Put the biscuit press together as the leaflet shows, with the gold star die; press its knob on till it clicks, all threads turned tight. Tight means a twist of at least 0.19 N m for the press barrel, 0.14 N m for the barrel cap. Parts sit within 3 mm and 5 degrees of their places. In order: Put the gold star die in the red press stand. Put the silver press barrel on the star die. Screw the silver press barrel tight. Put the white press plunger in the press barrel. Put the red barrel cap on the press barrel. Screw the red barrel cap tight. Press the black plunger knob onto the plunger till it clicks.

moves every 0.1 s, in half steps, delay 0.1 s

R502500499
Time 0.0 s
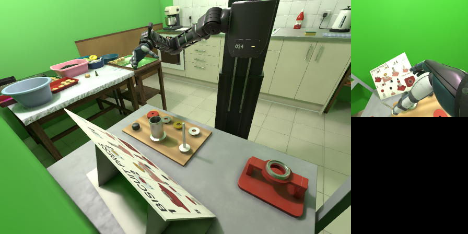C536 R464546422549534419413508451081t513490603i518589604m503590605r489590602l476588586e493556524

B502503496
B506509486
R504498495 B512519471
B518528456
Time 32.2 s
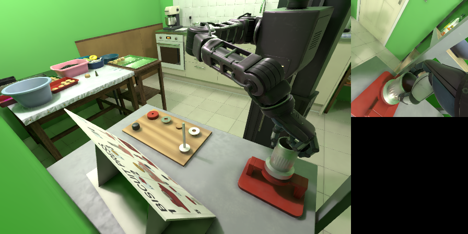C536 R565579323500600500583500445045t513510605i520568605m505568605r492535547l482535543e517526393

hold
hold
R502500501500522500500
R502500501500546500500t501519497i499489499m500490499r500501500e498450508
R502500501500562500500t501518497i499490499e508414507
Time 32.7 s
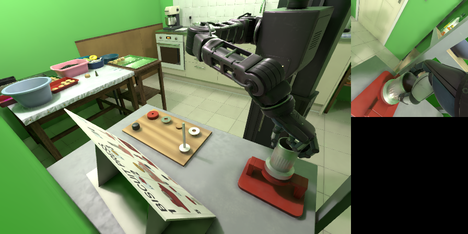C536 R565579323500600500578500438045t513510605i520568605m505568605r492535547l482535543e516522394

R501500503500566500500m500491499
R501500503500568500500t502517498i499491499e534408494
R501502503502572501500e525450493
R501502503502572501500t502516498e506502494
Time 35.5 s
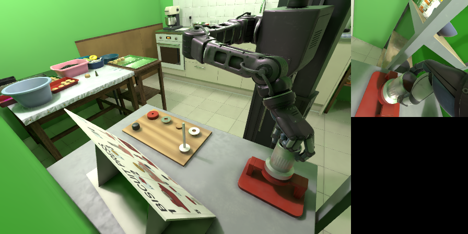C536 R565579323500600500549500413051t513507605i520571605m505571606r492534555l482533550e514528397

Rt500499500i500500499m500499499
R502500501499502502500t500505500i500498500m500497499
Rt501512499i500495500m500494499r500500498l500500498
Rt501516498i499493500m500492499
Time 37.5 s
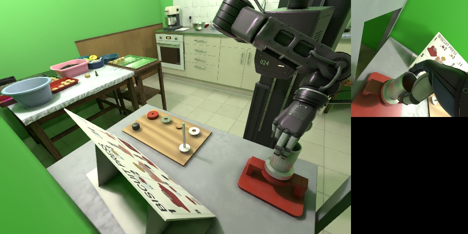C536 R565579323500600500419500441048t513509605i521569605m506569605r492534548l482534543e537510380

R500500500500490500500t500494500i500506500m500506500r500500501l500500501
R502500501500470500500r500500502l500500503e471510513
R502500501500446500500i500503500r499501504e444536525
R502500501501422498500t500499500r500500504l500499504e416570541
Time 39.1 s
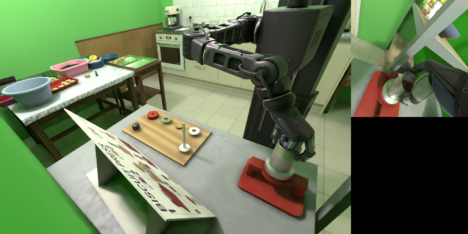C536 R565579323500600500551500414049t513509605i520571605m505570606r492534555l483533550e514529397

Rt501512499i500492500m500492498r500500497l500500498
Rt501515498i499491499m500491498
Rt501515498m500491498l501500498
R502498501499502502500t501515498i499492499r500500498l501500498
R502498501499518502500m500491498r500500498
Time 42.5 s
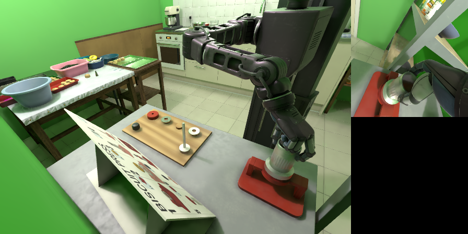C536 R565579323500600500550500414047t513509604i520569605m506569605r492534555l482533549e514529397

Rt501514498i499492499m500492498
Rt501515498i499491499m500491498l501500498
Rt501515498i499491499r500500498l500500498
R502498501500508500500r500500498
R502498501500528500500r500500498l500500498
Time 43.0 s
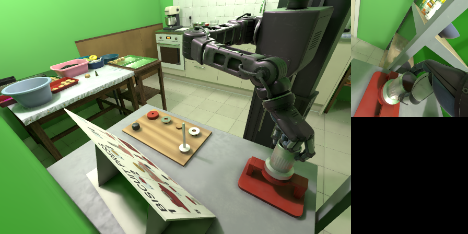C536 R565579323500600500549500413046t512510604i520568605m506568605r492534551l482533546e514529397

R502500501502552501500
R502500501501578503500r500500498l500501498
R502500501499596502500
R501500503500604500500
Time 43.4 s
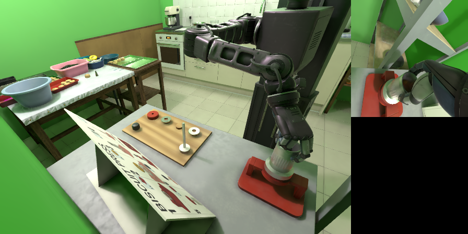C536 R565579323499600500504500400046t512510604i520568605m506568605r492534549l482534544e516527394

R501500503500604500500r500501498l500501499
R503500502500606500500e567452444
R503500502499600502500e586402444
R501500503501586503500e590394453
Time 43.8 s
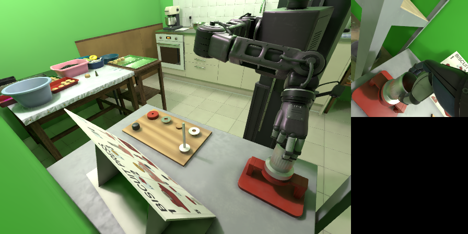C536 R565579323500600500440500420046t512510604i520568605m506568605r492535548l482535543e528519384

R501498503502564501500t501509499i499495499m500495499e574430469
R501498503500536500500t500502500i500499500m500499500
Rt500498500i500502500m500502500
Rt500496500i500504500m500504500
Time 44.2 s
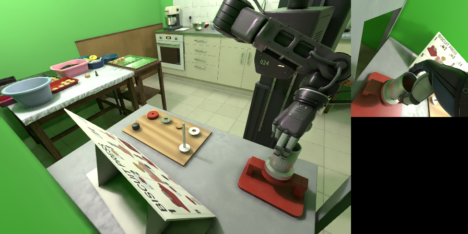C536 R565579323500600500419500441048t512509604i521569605m506569605r492535547l482535543e537510380

R502500501500490500500t500494500i500506500m500506500r500500501l500500501
R503500499500470500500l500499503e475510511
R503500499502446501500r500499505e447532524
R500500500501422498500t500499500r500499504l501498503e419566541
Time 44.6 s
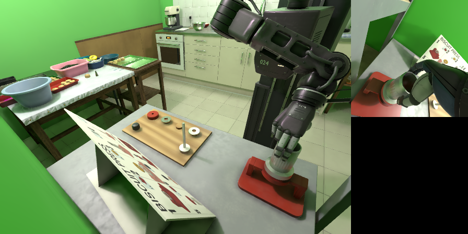C536 R565579323500600500427500432058t512504604i521575605m506575605r492535548l482534545e536510381

R499500502501406498500i499500500m499500500l501499503e409592553
R497500501498396499500r500500502l501499502e417582560
R500500500497394501500e437562553
R503500499498396499500r500500502l500500501
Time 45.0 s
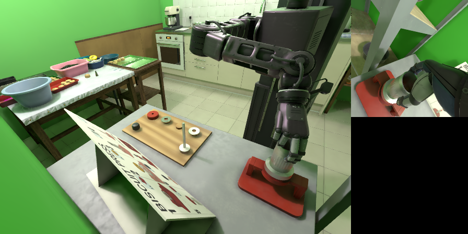C536 R565579323500600501481501402059t512503604i520575605m505575605r492534553l483532548e520525390

R503500499500402500500t500506500i500494500m500495500r499500503l500500502
R503498499498416499500
R503498499498438499500i500494500m500495500
R503498499499466497500t500505500i501500500m500495500
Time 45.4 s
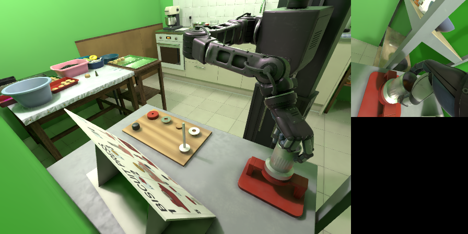C536 R565579323499600500545500411050t512508604i520570605m505571605r491534556l482532550e514529397

R503498499500486500500t500505500i500501500m500501500
R502498501500498500500t500502500i500498500m500499500
Rt500508499i499495500m500497499r500500498l500501499
R503500499t501513499i499492500m500493499l500500498
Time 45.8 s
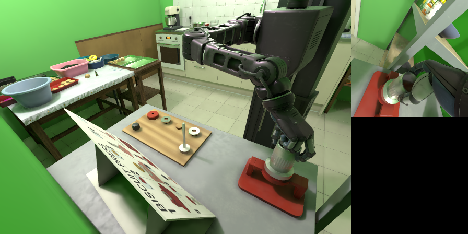C536 R565579323500600500550500414047t513510604i520570605m505570605r491534555l482533550e514529397

Rt501515498i499492499m500492498r500500497l501500498
Rt501516498i500491499m500492499l501500498
Rt500516498r500500498l501500498
R502500501500502500500r500500498
R502500501500518500500r500500498l500500498
R502500501500540500500
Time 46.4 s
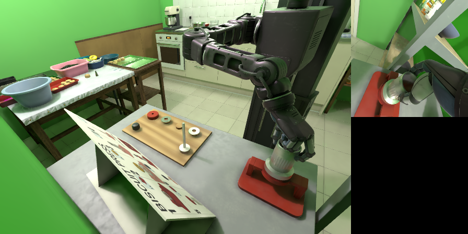C536 R565579323500600500547500412046t512510604i520568605m505569605r491534551l483533547e514529397

R502500501502566501500t501516498r500500498l500500498
R502500501502586501500
R500500500500600500500t502516498r500501498l500501498
R500500500499606502500
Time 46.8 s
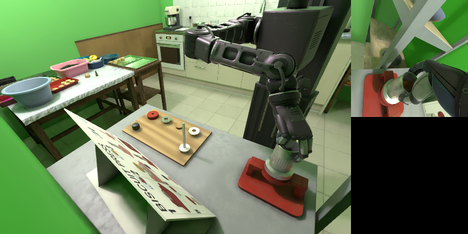C536 R565579323500600501505501400046t512511604i521568605m505569605r492533550l482533545e515528395

R502500501500606500500e559474446
R502500501500604500500r500501499l500501499e577418443
R502500501499592502500e588394447
R499500502499576502500t502514499i499493500m500493499e586410460
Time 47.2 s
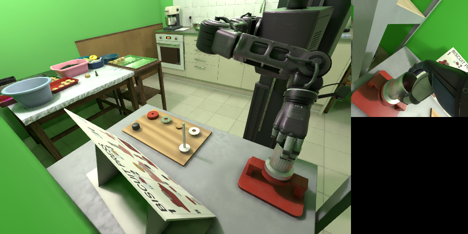C536 R565579323500600500434500425046t513510604i521568605m505569605r492535548l482534543e530516383

R499500502500550500500t501506500i499497500m500497500e557448478
Rt500499500i500501500m500501500r500499501l500499501
Rt500497500i500503500m500503500
R499500502500498500500t500496500i500505500m500505500
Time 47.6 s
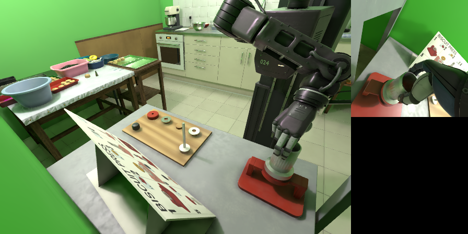C536 R565579323500600500419500441048t513509605i521569605m505570605r492534548l482534544e537510380

R502500501500482500500t499494500i500506500m500506500r500500502l500500501e484508507
R503500499500460500500m500504500r500500503l500500503e463522516
R503500499500432500500t500498500i499502500r500499503e430550533
R502498501500412500500r500499503l501500501e413580547
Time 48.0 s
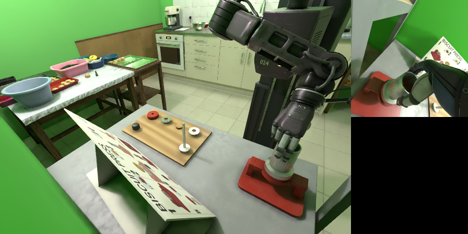C536 R565579323500600500436500423060t512503605i521575605m505575605r492534551l481534546e531514383

R499500502500400500500l501499503e411594557
R499500502500396500500r500500502e431572555
R500500500500396500500
R503500499498396499500t500503500i500496500m500496500r500501502l500500502
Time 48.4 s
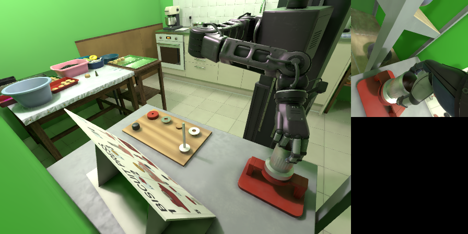C536 R565580323499600501490501401060t513503605i520575605m505575605r492533554l482533549e519526391

R504498498499408497500t500504500i500495500m500495500
R504498498499424497500t500504500i500495500m500495500
R504496498499452497500t500504500i500495500m500495500
R503498499498478499500t500504500i500495500m500495500
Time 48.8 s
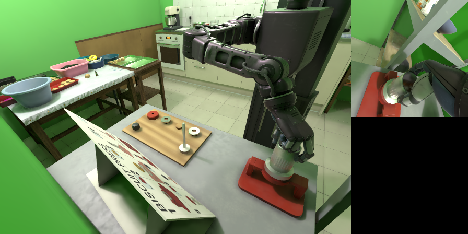C536 R565579323500600500548500412050t513507605i520570605m505570605r492534555l482533550e514528396

Rt500504500i500495500m500495500
Rt500502500i500499500m500499500
Rt500508500i500497500m500497499r500500499l500500499
Rt500514498i499494499m500494498r500500497l501500498
Rt500515498i499493499m500492498
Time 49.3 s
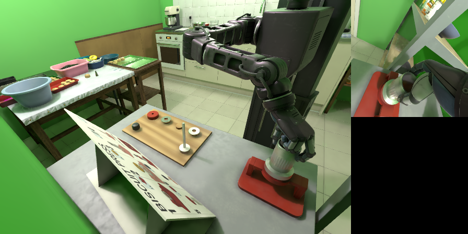C536 R565579323500600500550500414047t513509605i520569605m505569605r492534555l482533550e514529397

Rt500515498i499491499m500491498l501500498
Rr500500498l501500498
R502500501500508500500r500500498
R502500501500528500500t501515498r500500498l500500498
R501500503502552501500
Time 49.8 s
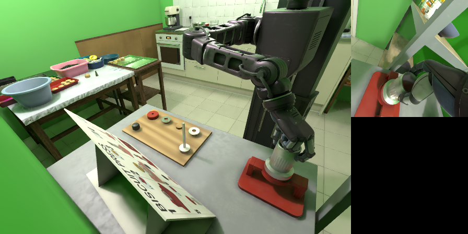C536 R565579323500600500547500412046t512510604i520568605m505568605r492534551l483533547e514529397

R501500503502578501500r500500498l500500498
R501500503500596500500
R501500503499604502500
R502500501499604502500i499491499m500490498r500501498l500501499
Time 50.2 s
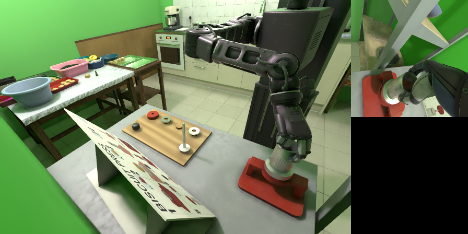C536 R565579323500600500487500401046t513510604i520568605m505568605r492534549l483533545e518527392

R503500502500604500500e567452444
R501500503500600500500e583406444
R501500503501586503500e590394453
R501498503501564503500t501509499i499495499m500495499e577428466
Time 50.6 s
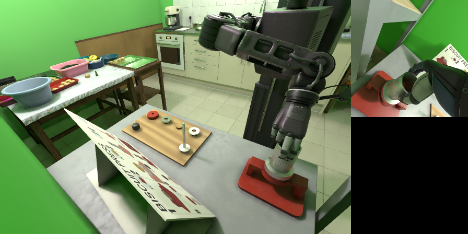C536 R565580323500600500430500429045t513510604i520568605m506568605r492535548l482534544e532514382

R501498503502536501500t500502500i500499500m500499500
Rt500498500i500502500m500502500
R501500503500502500500t500496500i500504500m500504500
R501500503500490500500t500494500i500506500m500507500r500500501l500500501
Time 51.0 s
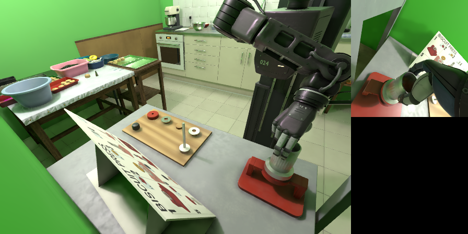C536 R565579323500600500419500441049t513508604i521570605m506570605r492535548l482534544e537510380

R502500501500470500500i499506500m500505500r500498502l500500502e471510513
R503498499500446500500t500497500i499503500r500499505l500499502e444534525
R502500501500422500500r500500504e419566541
R500500500500404500500r500500503l501498503e413592551
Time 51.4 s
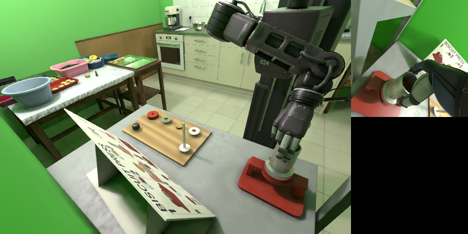C536 R565579323500600501442500419060t513503604i520575605m506575605r492533552l482533546e528516384

R498500499498398499500e420584558
R498500499498396499500r500500502l500500501e436556555
R502500501498396499500l500500501
R503500499500400500500t500505500i500494500m500495500r499501502l500501502
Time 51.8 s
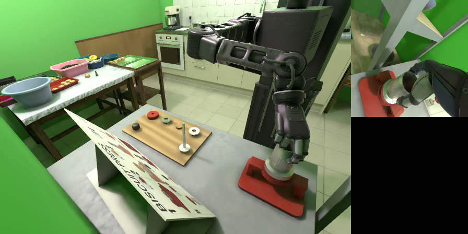C536 R565580323499600501508501400060t513503604i520575605m506575605r492533554l482532548e516528394

R503498499498416499500
R504498498499436497500t500505500i500494500m500495500
R503498499499466497500t500505500i500498500m500495500
Rt500505500i501500500m500495500
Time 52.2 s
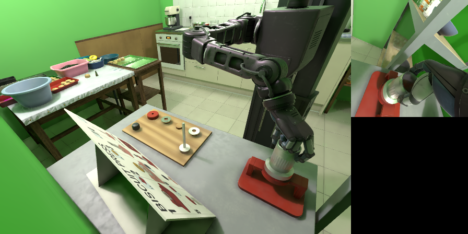C536 R565580323500600500549500413050t513508604i520570605m506570605r491534555l482533550e514528397

Rt499500500i500501500m500498500
Rt500505500i500496500
Rt500511499i499493500m500495499r500500498l500500498
Rt501516498i499491499m500492498
Rr500500497l501500498
Rt501516498i500491499m500491498l501500498
R502500501500502500500r500500498
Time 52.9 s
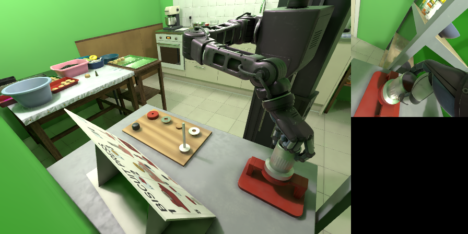C536 R565580323500600500550500414046t513510604i520569605m506568605r491534553l483533548e514529397

R502498501500518500500r500500498l500500498
R502500501500540500500r500500498l500500498
R503500502502566501500
R503500502502588501500r500500498l500501498
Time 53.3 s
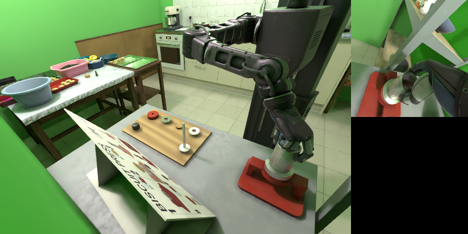C536 R565580323500600500535500406046t512510604i521569605m506568605r492534551l482533546e514528397

R502500501499600502500
R502500501499606502500t503515498r500501498
R502500501500604500500e559480446
R502500501502604501500e578426441
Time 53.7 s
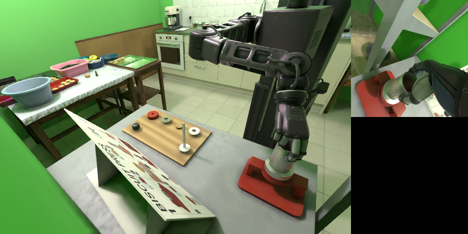C536 R565580323501600500462500408046t512510604i521568605m506568605r492535549l482534544e522527389

R502500501501592503500e588396447
R502498501501576503500t503513499i498493500m499493499r500501499l500501499e586410460
R502498501499550502500t501506500i499497500m500497500r500500499e560446477
Rt500499500i500501500m500501500r500499500l500500501
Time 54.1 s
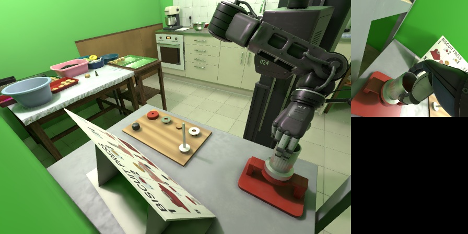C536 R565580323500600500421500439046t513510605i520569605m505568605r492535548l482534543e537511381

Rt500497500i501503500m501503500r500499501l500499501
R499500502500498500500t500496500i501505500m500505500
R502500501500482500500t500494500i500506500m500506500r500500502l500500501e482508508
R502500501500460500500t500496500i499504500m499504500r500499502l500500501e459522518
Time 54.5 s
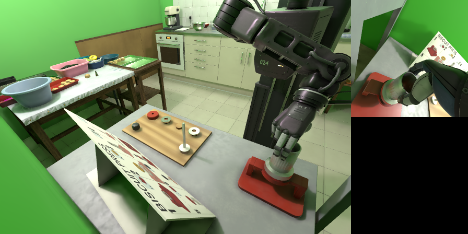C536 R565580323500600500422500438055t512506605i521574605m506573605r492534549l482534544e536510381

R502500501501432498500r500500505l501499504e430550533
R500500500501412498500r500500504e413584547
R499500502500400500500l500500503e414588557
R500500500499396502500r500500502l500500502e431574555
